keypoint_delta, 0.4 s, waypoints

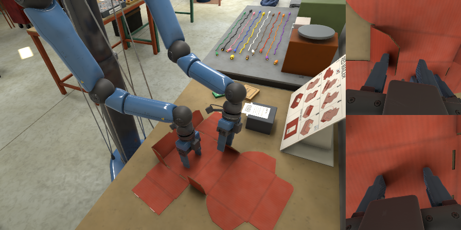R 16 746 548, 13 99 -11, -66 0 -75, 69. L 149 692 565, -15 95 -26, -65 -29 -70, 50. Base. Camera 763, -6 67 74, 100 9 0

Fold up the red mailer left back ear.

R500513499504499505499500498 L491533484492494496490500495
